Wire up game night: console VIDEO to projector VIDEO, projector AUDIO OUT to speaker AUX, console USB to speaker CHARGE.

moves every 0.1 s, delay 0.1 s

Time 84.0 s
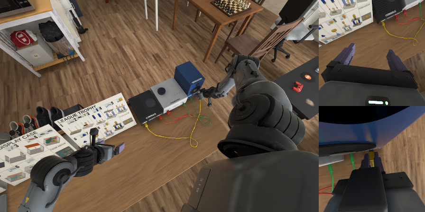C564 R582736391477588542588500548016e587602344 L443664277512590541599493487094e417599178

hold
hold
hold
hold
R497499505e496504500
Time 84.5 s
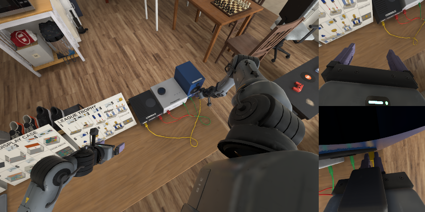C564 R581736392477588542588500548016e587602344 L443664277512590541599493487094e417599178

R499500502503500502517
R499500501
hold
hold
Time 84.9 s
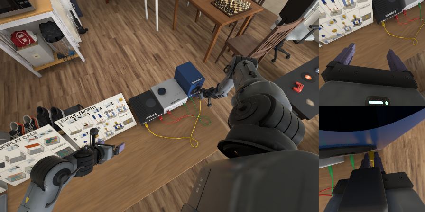C564 R581736391476586544588500548019e586604344 L443664278512590541599493487094e417599178

hold
hold
R501498499
R502490496
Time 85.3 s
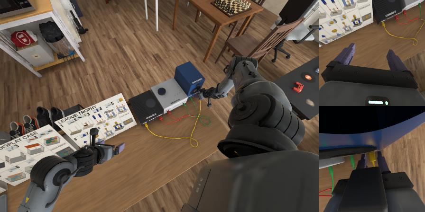C564 R581736392476586544588500548033e586604343 L443664278512590541599493487094e417599178

R505481491500500500540
R509472485500500500540
R512467478500500500540
R515467473500500500540
